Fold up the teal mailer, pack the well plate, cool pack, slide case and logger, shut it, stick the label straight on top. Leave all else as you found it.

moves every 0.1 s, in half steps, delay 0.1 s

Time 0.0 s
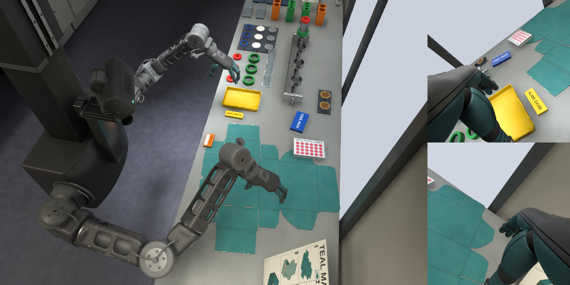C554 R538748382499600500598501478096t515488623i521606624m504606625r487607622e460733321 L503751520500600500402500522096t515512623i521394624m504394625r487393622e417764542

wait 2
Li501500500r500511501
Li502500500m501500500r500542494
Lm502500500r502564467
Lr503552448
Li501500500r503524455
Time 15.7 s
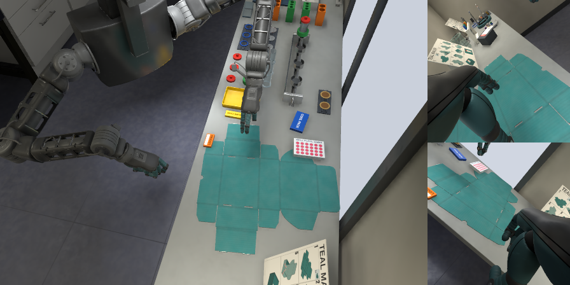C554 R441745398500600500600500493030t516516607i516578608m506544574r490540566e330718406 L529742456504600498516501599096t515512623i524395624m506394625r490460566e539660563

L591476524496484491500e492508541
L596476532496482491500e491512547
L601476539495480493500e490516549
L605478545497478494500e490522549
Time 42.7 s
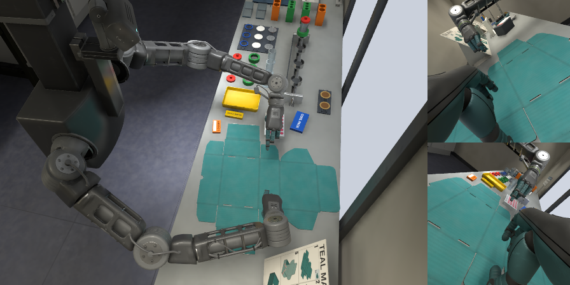C554 R541770373501598517510482598030t516516607i516578608m506544574r490540566e455729327 L550771455499598483509517598072t515511623i517395624m505452591r490460566e476722524

Li498500500m501504485
Lm500501495
hold
hold
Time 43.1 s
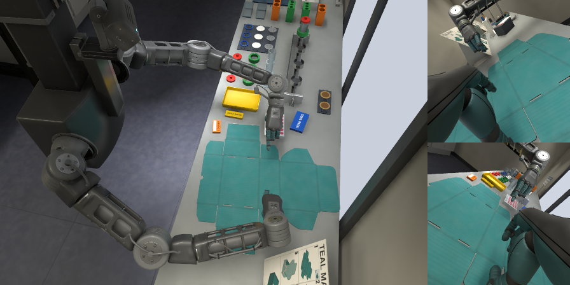C554 R541770373501598517510482598030t516516607i516578608m506544574r490540566e455729327 L550771455499598483509517598072t515512623i515395624m506456575r490460566e476722524

hold
R501502494 Lt500487502i500506502
R504502488500498500500 Lt500483500i500512501
R503500490 Lt500484498i500512501
Lt500489492i500511496
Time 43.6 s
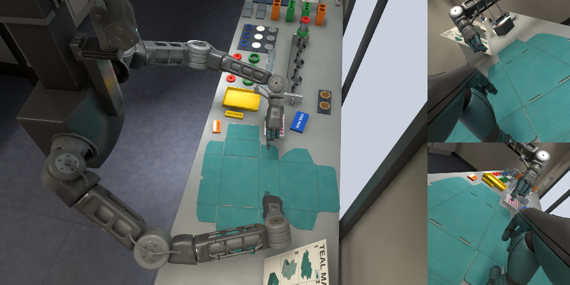C554 R542771372501598517509482598030t516516607i516578608m506544574r490540566e455728327 L550771455499598483509517598053t515499624i515404626m506456574r490460566e476722524

Lt501488484i500511488
R500502500 Lt501491487i501512485
Lt500492499i501509497m500500499r500500499
Lt499500499i500502494m501500500r500500501
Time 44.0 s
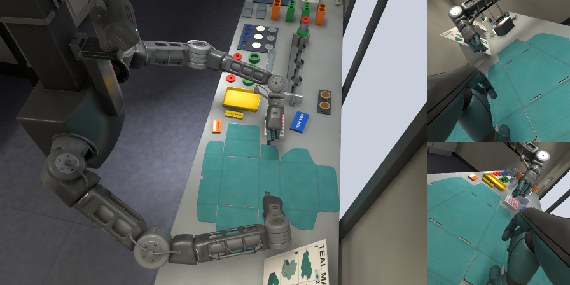C554 R542771372501598517509482598030t516516607i516578608m506544574r490540566e455728327 L550771455499598483509517598031t516484611i516421613m506456574r490460566e476722524

R500502500 L500502500t499497498i500503499m500500499r499500500
R500532500 L500530504t500489494i501511495m500500497r500500498
R500572500 L500568509t500502498i500498498m500500501r500500501
R497590501 L497586510t500501501i500500499m500500501r501500500
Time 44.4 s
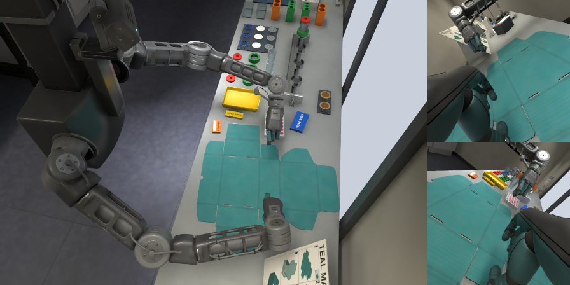C554 R542775371501598517509483598030t516516607i516578608m506544574r490540566e455729328 L551775455499598483509517598021t515478608i516428611m506456572r490460565e476723523

R497584501 L497584505t500507499i499494497r500500501
R500560500 L499562502
R502536501 L501536498i500498498
R502518505 L502516496
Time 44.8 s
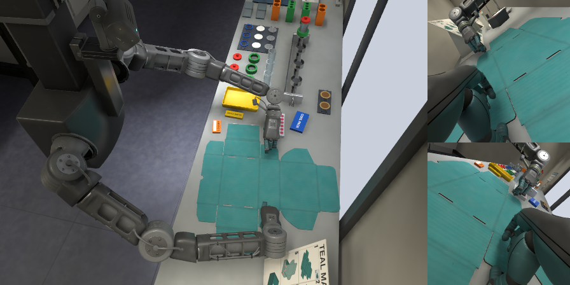C554 R542791372501598518509482598030t516516607i516578608m506544574r490540566e456733334 L550791456498598483509517598030t516484607i516422608m506456574r490460566e475729519

R500506509 L500506491
R501502516 L498500486
R500502522 L498498481e506494497
R500502518t500499500 L498498486
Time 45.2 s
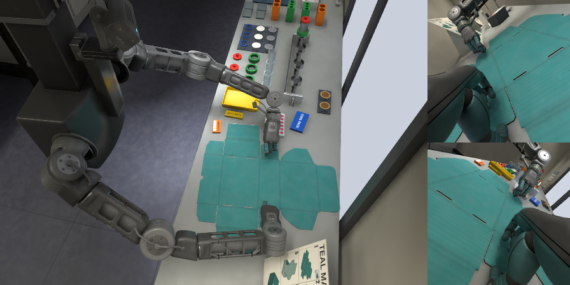C554 R542792374501599517509483598032t516515607i516578608m506544574r490540566e456734335 L550792454499599483509517598032t516486607i516422608m506456574r490460566e476729517

hold
Rt500502500 Lt499497499
Lt499496499
R497502510t499503499 Lt499496498
R497494510509500500500e499498497 L497492494490500502500t499495498
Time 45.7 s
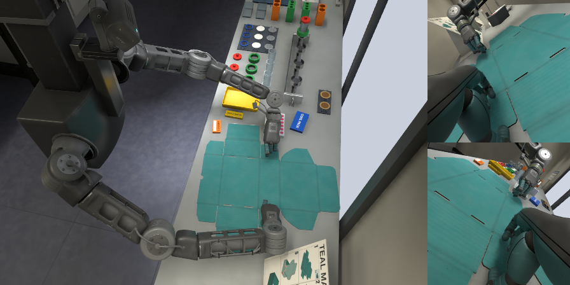C554 R543792374502599517509483598033t517513608i516578608m506544574r490540566e456734335 L550792453499599483509517598033t516487608i516422608m506456574r490460566e476729517

R497480510519500498500t499504499 L497482492480500503500
R498464512528498499500 L497468489474502502500t499495498
R501452516530498498500t499505498 L497458485471502503500
R501450523533500497500t498506497 L498452479470502502500t499494497
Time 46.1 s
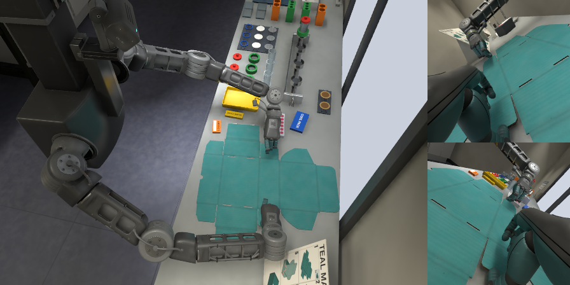C554 R542785375503595532509468594034t517512609i516578608m506544574r490540566e455734334 L550785453497595468508532594033t516487608i516422608m506456574r490460566e475730519

R501452530533500497500t498507497 L495454470467502503500
R500460538532498499500t497507498 L494460463467502503500
R499466540532498499500t497505498 L493468461469502504500
R498482512512498499500 L496482487488500501500t498499499
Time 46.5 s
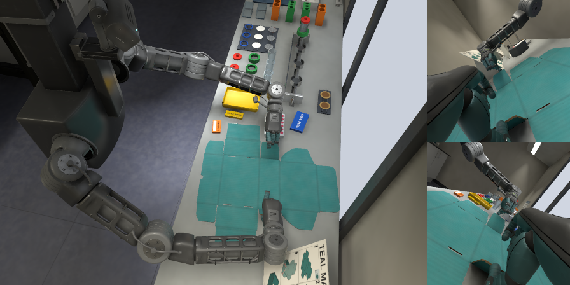C554 R543776380505587550508450586027t517519606i516578608m506544574r490540566e455735334 L550776448496587450508550586027t517481606i516422608m506456574r490460566e474732518

R496498478486498502500t497500500 L499498524514500498500t498501500
R497528453470500502500t500497501 L503530547530500498500t500503501
R499564445465500502500t501496502 L506564553535500498500t501504502
R495576466465500502500 L501578532535500498500e507490495
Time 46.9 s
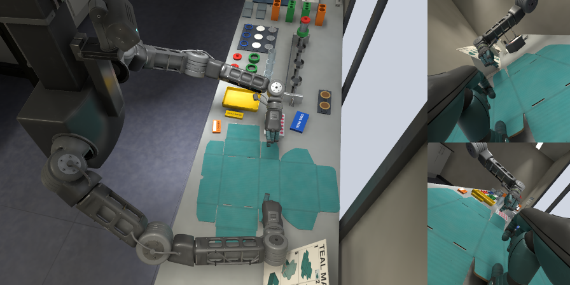C554 R542779374504592539508460591027t514519606i516578608m506544574r490540566e455735332 L550779454497592461508539592028t515482606i516422608m506456574r490460566e474731520

R497566496467500503500t501498501 L498566504533500497500
R503540529474500502500 L499540475526500498500t500501500
R507516548484500501500e509498514 L499516454514500498500
R503492547491500500500 L496490451507500499500
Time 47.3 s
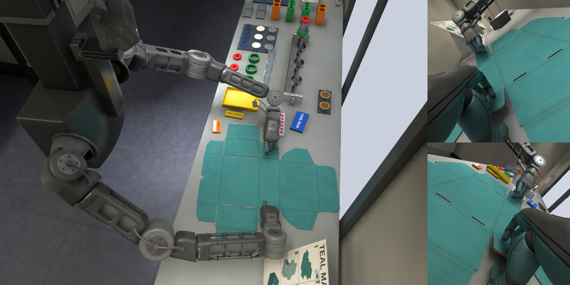C554 R542791374501598520509480598030t516516607i516578608m506544574r490540566e456734335 L550792454498598481509519598030t516484607i516422608m506456574r490460566e475730518

R501472537 L494472459
R504456540 L496456460
R506448550 L498448452
R505456564505500498500 L496458437496500500500
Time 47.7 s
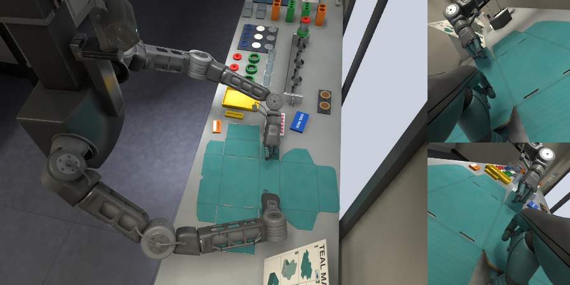C554 R543783385501599517509483598031t516516607i516578608m506544574r490540566e458733336 L549783443498599483509517598031t516485607i516422608m506456574r490460566e477727515

R504476570512500499500 L494476429488500501500
R502502566519500498500 L494502434481500502500e502514470
R502522557526500498500 L494522445475500501500
R502536539526500498500t500500499 L495536461474500502500
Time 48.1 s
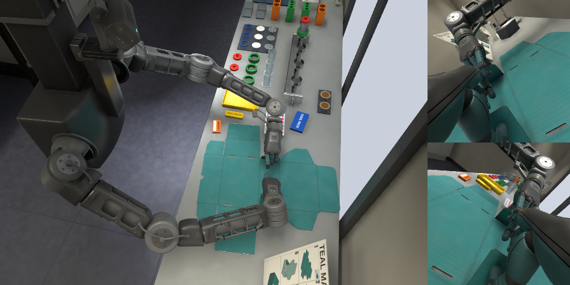C554 R544781398503596527509473596031t516515607i516578608m506544574r490540566e459734340 L548782430498596473509527596031t516485607i516422608m506456574r490460566e478729511

R501540525523500499500 L497540476476500503500
R501530512516500499500 L499530488484500501500
R500516504 L500516496
hold
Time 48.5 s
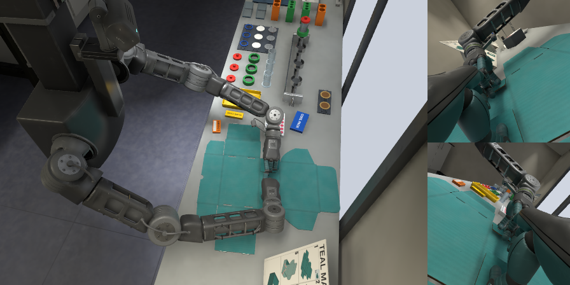C554 R545788403503591541508459591030t516516607i516578608m506544574r490540566e459738347 L547788425496591459508541591030t516484607i516422608m506456574r490460566e476735504

R500504500t500499500 L501506498
R499506502 L499508497
R500504500 L498506499
R497474485488500501500i500500499 L499476515509500500500
R492434464477500501500e494476441 L497436537523500499500
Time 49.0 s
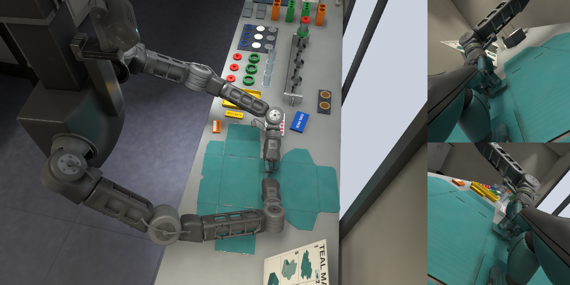C554 R545788403503592540509460591030t516516607i516578608m506544574r490540566e459738347 L547788425497592460508540591030t516484607i516422608m506456574r490460566e476735504

R483410451470500502500t500499500e491464421 L488408550530500498500
R467414451467500503500 L472412555532500499500
R436452489467500503500i500500501 L439448556523500499500e479462593
R411494537470500502500t500501500 L408484556e454484602
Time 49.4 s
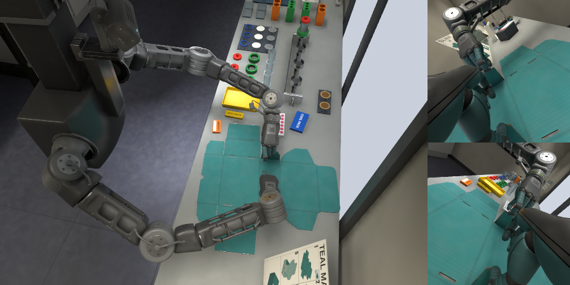C554 R537770393502599515509485598031t516515607i516578607m506544574r490540566e455732330 L542770438499598482509518598030t516484607i516422608m506456574r490460566e476724524

R404530561476498503500 L390504556e436498602
R411544555481498502500 L390504556e429498594
R424560535488500501500 L394502553e427486589
R431574521 L395502551
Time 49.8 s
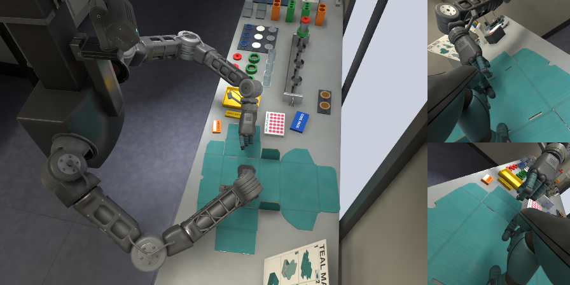C554 R518779404501600500509500600030t516516607i516578608m506544574r490540566e449736325 L519771450500599483508517598030t516484607i516422608m506456574r490460566e461722545

R442576513t500499500 L392504552
R459564510 L395504551
R479548505 L430502536
R495534502 L475500514499502502500
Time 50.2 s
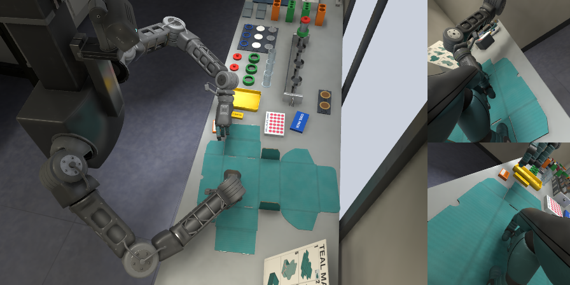C554 R509792406500600500509500600031t516515607i516578608m506544574r490540566e443741324 L499771460499599483508517598030t516484607i516422608m506456574r490460566e448718557

R501522498
Rt499500500
Ri499501500
R496522498
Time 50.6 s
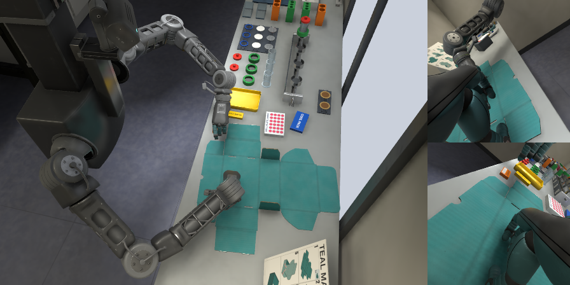C554 R509792406501600500509500600030t517516607i516578607m506544574r490540566e442742324 L498771461499598483509517598030t516484607i516422608m506456574r490460566e446716559

Ri499501501
Rt498499500
hold
Rt497499501 L498500504
Ri499501502
L498498504
Rt497498501
hold
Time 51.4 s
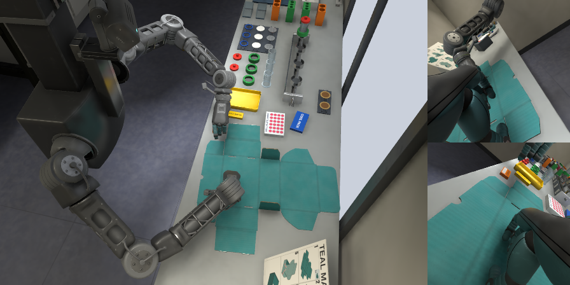C554 R509792406501600500509500600030t517516607i516578607m506544574r490540566e442742324 L498771461499598483509517598030t516484607i516422608m506456574r490460566e446716559

Rt496498501 L500516504
Ri499502502 L503552506
L503582506500502500500
Ri499503502 L502588505
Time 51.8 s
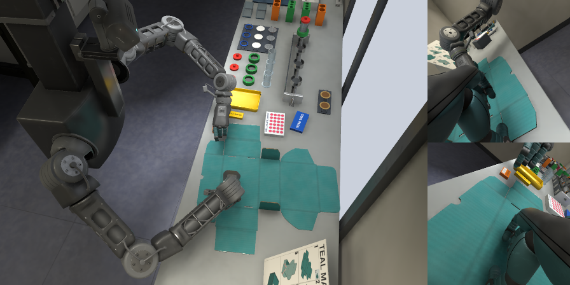C554 R509792406501600500510500600030t517515607i516577607m506544574r490540566e442742324 L499778462499598483509517598030t516484607i516422608m506456574r490460566e446718558

L500574504e504522488
L499548502500500500500
L500526500
Rt495499501i499504502 L497516496
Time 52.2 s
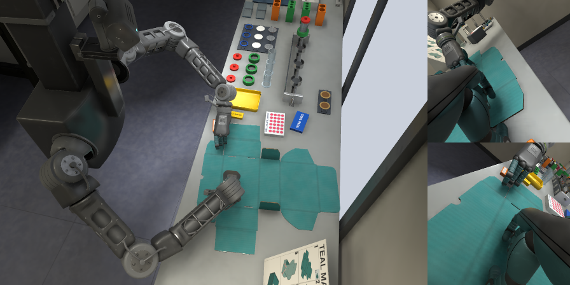C554 R509792406501600500510500600030t517515607i516577607m506544574r490540566e442742324 L500792462498598483510517598030t516484607i516422608m506456574r490460566e446724555

L497506489
Rt495499500 L494504481
L495504479
Ri499505502 L495502488
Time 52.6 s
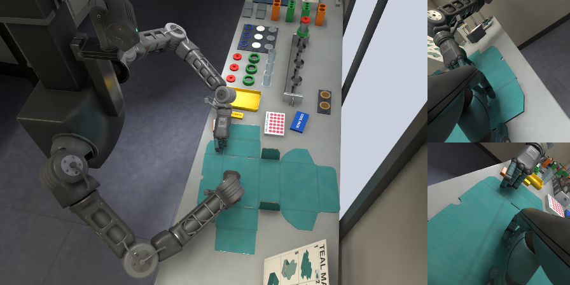C554 R509792406501600500510500600030t515515607i516577607m506544574r490540566e442742324 L499792459499599483510517598031t516484607i516422608m506456574r490460566e448725554

L496504495
hold
hold
Ri499506502 L496490495488500501500
L496476495479500502500
